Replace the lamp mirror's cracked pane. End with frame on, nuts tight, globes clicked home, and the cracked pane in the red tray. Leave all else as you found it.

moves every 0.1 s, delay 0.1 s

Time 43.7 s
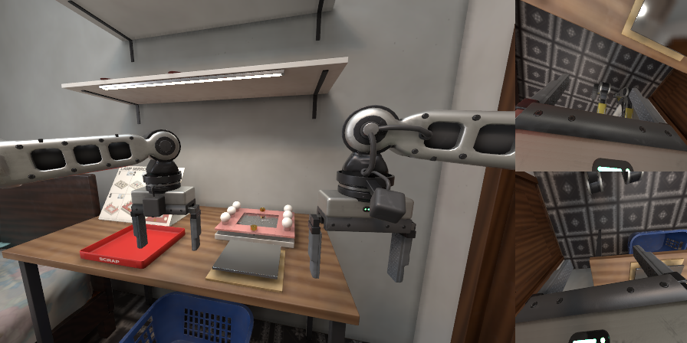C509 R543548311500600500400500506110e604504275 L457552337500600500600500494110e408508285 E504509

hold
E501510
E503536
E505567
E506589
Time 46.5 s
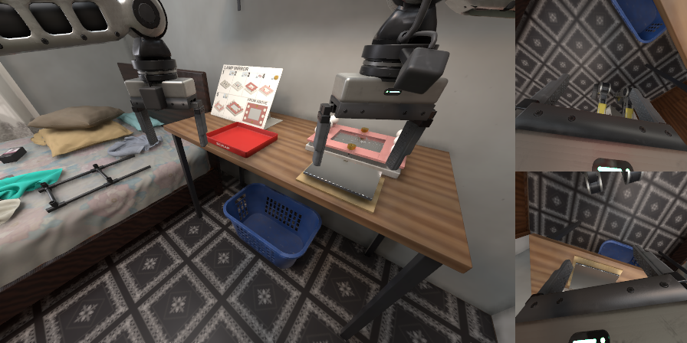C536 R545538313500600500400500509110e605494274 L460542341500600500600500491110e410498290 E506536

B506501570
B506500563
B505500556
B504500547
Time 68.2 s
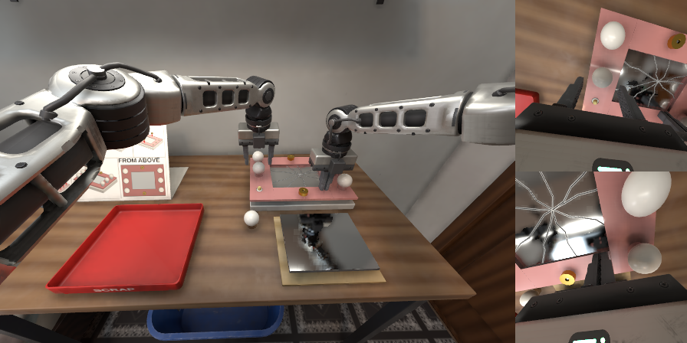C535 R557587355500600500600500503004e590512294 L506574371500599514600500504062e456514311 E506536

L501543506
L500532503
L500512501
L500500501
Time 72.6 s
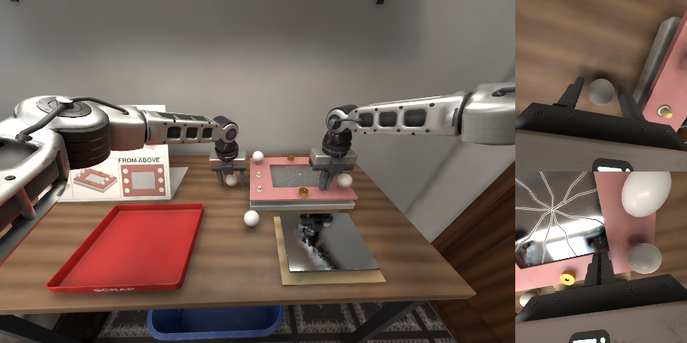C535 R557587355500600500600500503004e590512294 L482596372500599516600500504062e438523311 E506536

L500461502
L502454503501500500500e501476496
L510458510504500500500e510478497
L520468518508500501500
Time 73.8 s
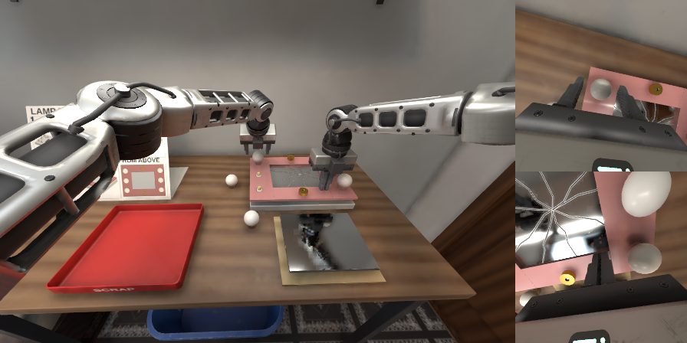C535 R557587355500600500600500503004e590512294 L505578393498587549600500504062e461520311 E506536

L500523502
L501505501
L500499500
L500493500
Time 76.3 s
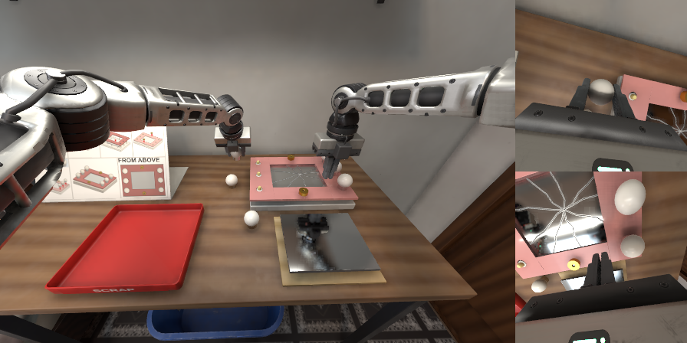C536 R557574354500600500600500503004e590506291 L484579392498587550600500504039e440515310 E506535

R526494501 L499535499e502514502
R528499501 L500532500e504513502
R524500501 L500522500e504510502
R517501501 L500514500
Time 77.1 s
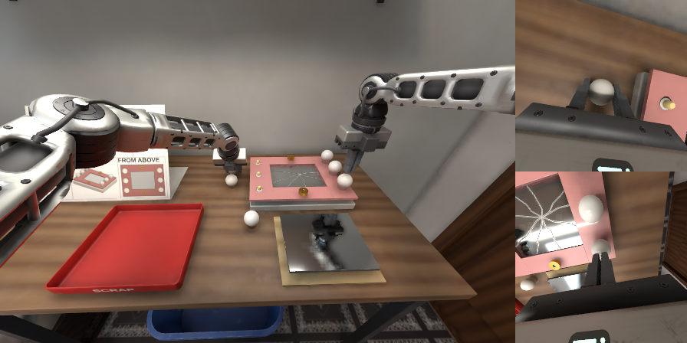C536 R572571355500600500600500503004e597506288 L482596391498587550600500504039e441523311 E506536

R500500500500500500540 L500502500500500500519
R500501500500500500540
R500501500500500500537
hold
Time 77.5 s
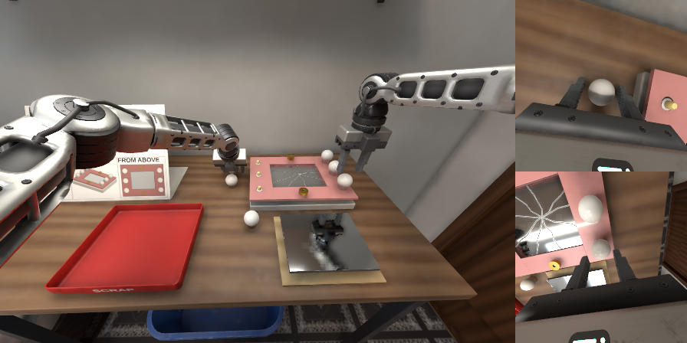C536 R572571355500600500600500503045e597506288 L481596391498587550600500504058e441523311 E506536

hold
hold
L500498500
R500501501 L500486500
R500503501 L500472500
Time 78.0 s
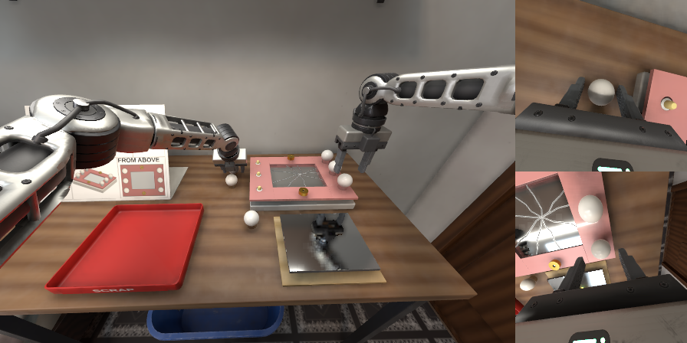C536 R572571355500600500600500503062e597506288 L482596391498587550600500504058e441523311 E506536

R500505500 L500459500
R500506500 L501454499499500500500e498476495
R500507500 L509458491496500500500
R500507500 L519468482493500500500
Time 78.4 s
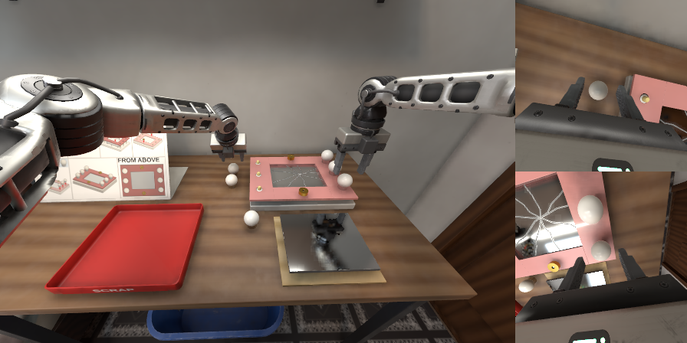C536 R572573355500600500600500503062e597507288 L482581391498587549600500504058e439515310 E506536

R500507500 L529483473489500500500
R500507500 L536494467486500499500
R500507501 L541500463485500499500
R500507501 L541500461485500500500e528498500
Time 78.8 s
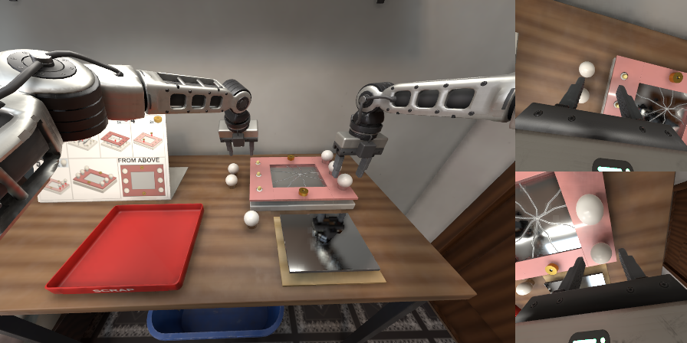C536 R572576355500600500600500504062e597508289 L493572381499593536600500504058e444511309 E506536

R500507500 L541500461484500500500e530500499
R500508499 L540499462485500500500e531502499
R500509500 L538502463485500499500
R500509500 L535506467487500499500
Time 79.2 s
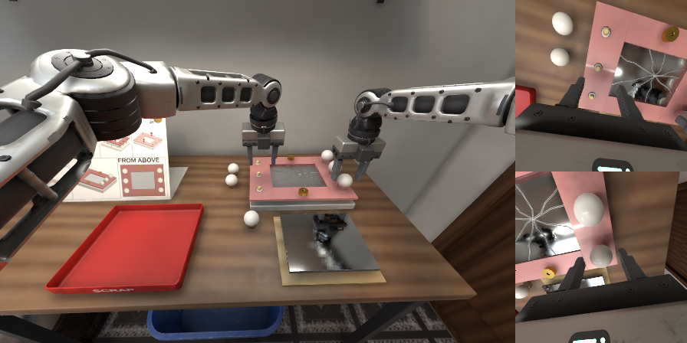C536 R572579355500600500600500503062e597510289 L511571364499599514600500504058e457511309 E506535

R500508501 L524519478491500500500
R500506500 L513531488495500500500
R500505500 L504539496
R500505500 L501538499e502516503
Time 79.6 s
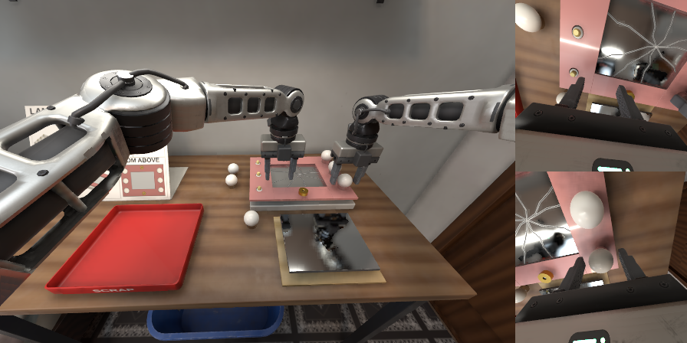C536 R572582355500600500600500503062e597511289 L522579354500600500600500504058e465517309 E506535

R500504500 L500526500
R500503500e502506501 L500514500
Re503507500
hold
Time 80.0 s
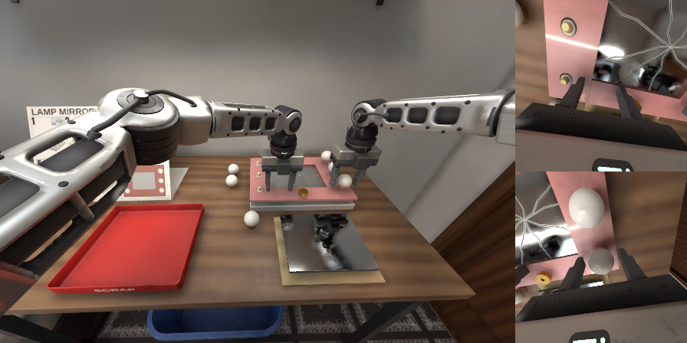C535 R572584355500600500600500503062e598513290 L522587354500600501600500504058e466521311 E506535

hold
hold
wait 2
R501502503
hold
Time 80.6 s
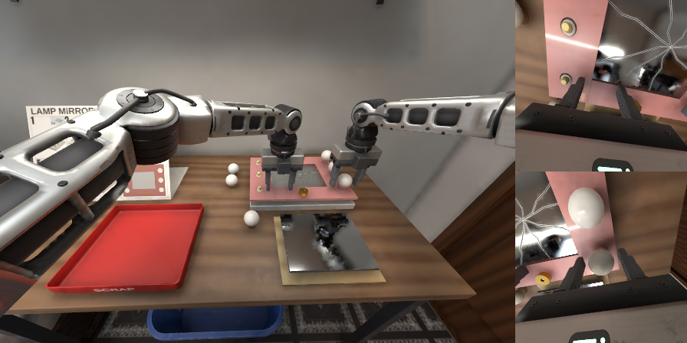C535 R572584355500600500600500503062e598513290 L522587354500600500600500504058e466520311 E506536

hold
hold
R500501501500500500467
hold
hold
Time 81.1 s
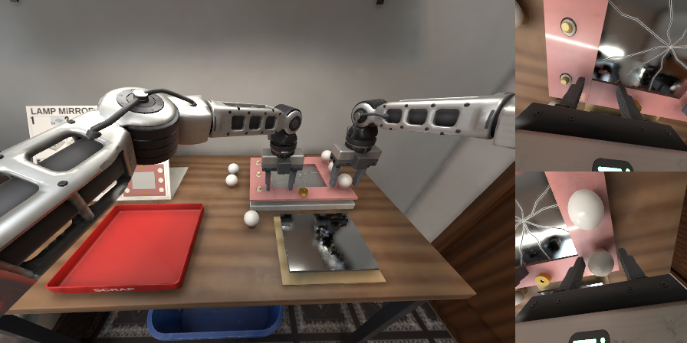C535 R572584356500600501600500504056e598514290 L522587354500600500600500504058e466520311 E506536

R500501502499500500500
R500498502
R500493502
R500486502
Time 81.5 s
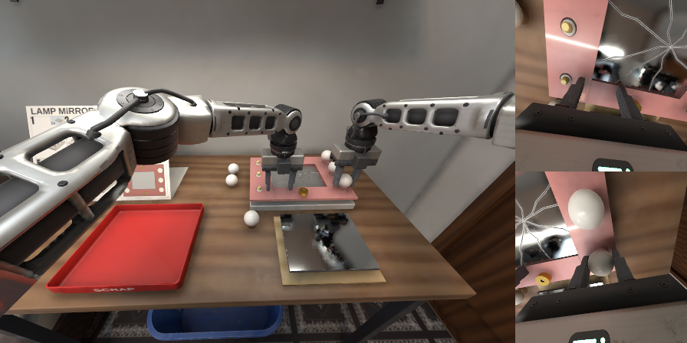C535 R572584356500600500600500504039e598514291 L522587354500600500600500504058e466520311 E506535

R500482501
R506485497
R515492489
R526499480
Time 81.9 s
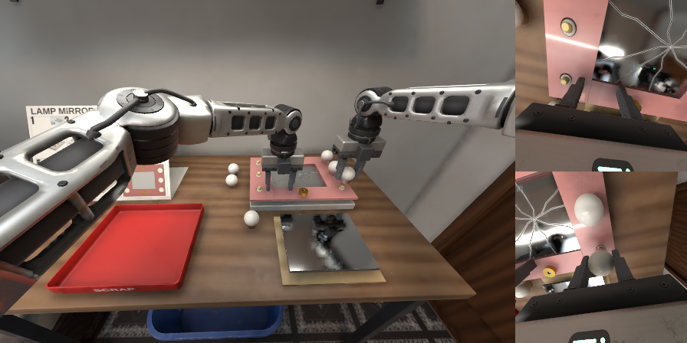C535 R572577355500600500600500504039e598510289 L522587354500600500600500504058e466520310 E506536

R534501474
R537504471
R535509472
R527518479e525512477
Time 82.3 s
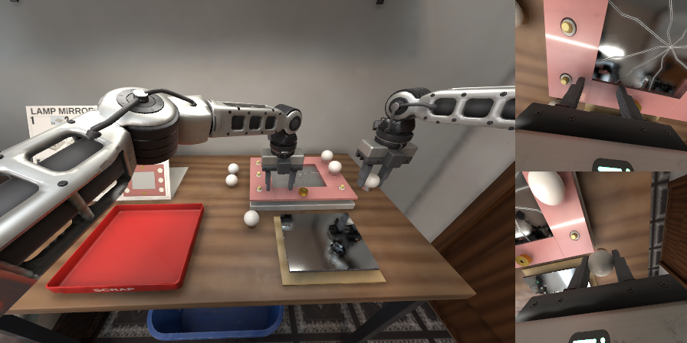C535 R586576344500600501600500503039e611509278 L522587354500600500600500504058e466520311 E506536

R516530489
R507537496
R502538500
R500531501
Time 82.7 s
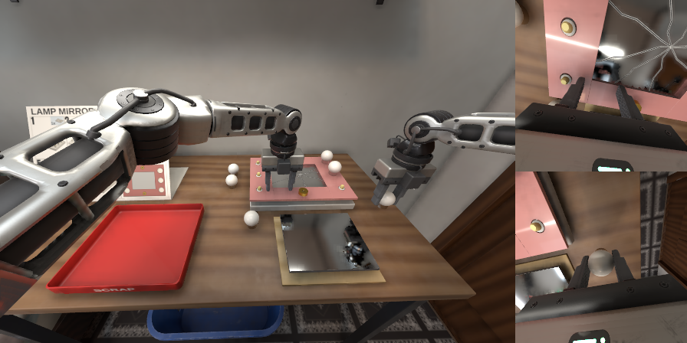C535 R593587338500600500600500504039e618515273 L522587354500600500600500504058e466520311 E506536

R500521501
R500511502
hold
hold
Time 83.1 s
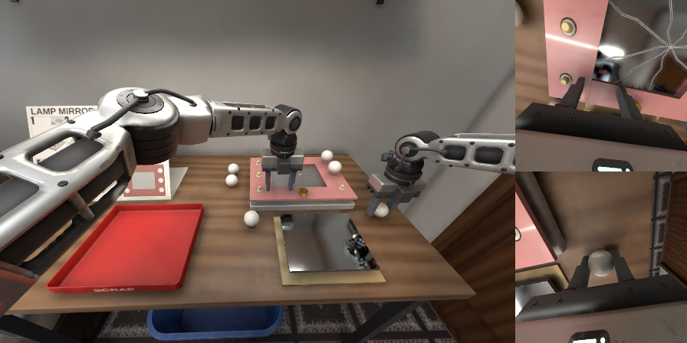C535 R593597338500600500600500503039e618519275 L522587354500600500600500504058e466520311 E506536

hold
R501502501500500500523
hold
hold
R500501501
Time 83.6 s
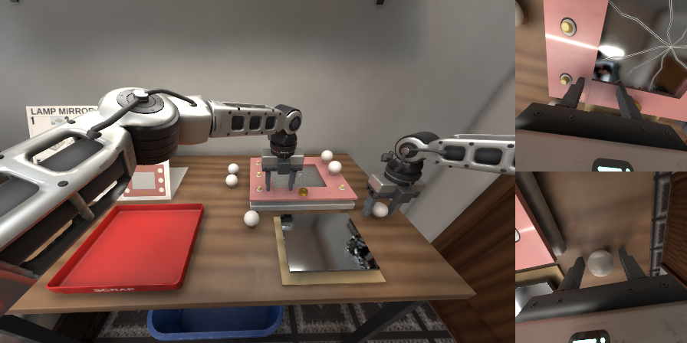C535 R594597338500600500600500503062e618519275 L522587354500600500600500504058e466520311 E506536

R500494501
R500480501
R500466502
R500456501
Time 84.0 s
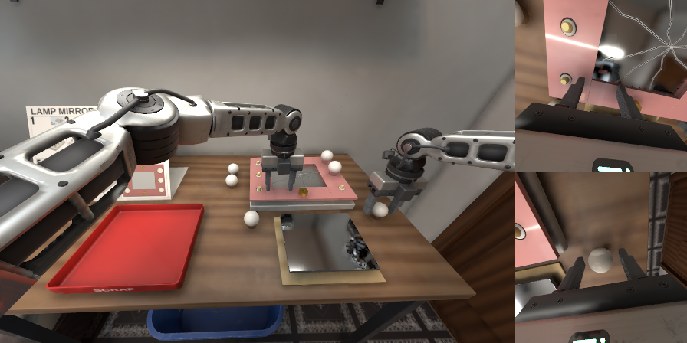C535 R593593338500600500600500503062e619517274 L522587354500600500600500504058e466520310 E506536

R496456508500500500500
R489464519501500500500e486483509
R482477531503500500500
R477490541505500500500
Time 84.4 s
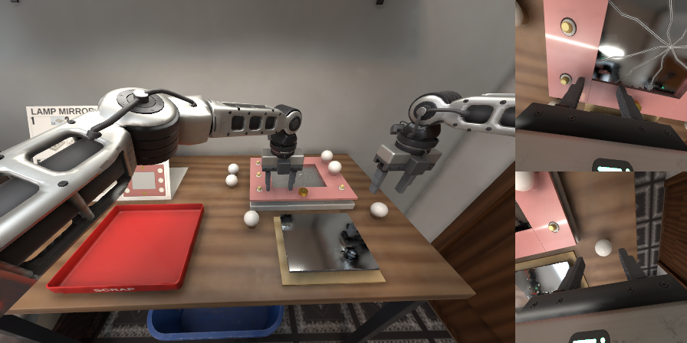C535 R591575341500600502600500503062e616511274 L522587354500600500600500504058e466520311 E506535

R474498547505500500500
R472500549506500500500
R472501548506500500500
R474503546506500500500
